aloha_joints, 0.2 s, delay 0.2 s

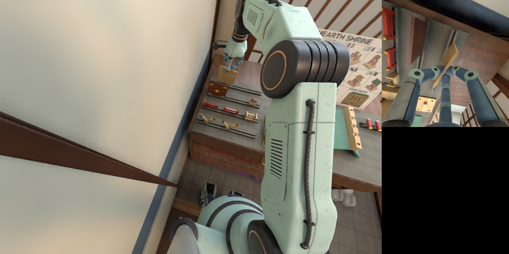R joints -19 47 51 -2 74 32, 612 212 143, 1 1 -100, 98 -21 1, 2, tips 0 -12 147, 6 4 145, -6 5 144. Torso joints 276. Base. Camera 30 228 641, 40 12 -91, 30 -95 0
[-0.330, 0.813, 0.893, -0.041, 1.293, 0.552, 0.01, 0.000, -0.012, 0.147, 0.006, 0.004, 0.145, -0.006, 0.005, 0.144, 0.276, 0.000, 0.000, 0.000]

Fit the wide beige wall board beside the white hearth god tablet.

[-0.249, 0.640, 1.150, -0.027, 1.207, 0.944, 0.01, 0.000, 0.005, 0.137, -0.005, -0.010, 0.135, 0.004, -0.009, 0.135, 0.276, 0.000, 0.000, 0.000]
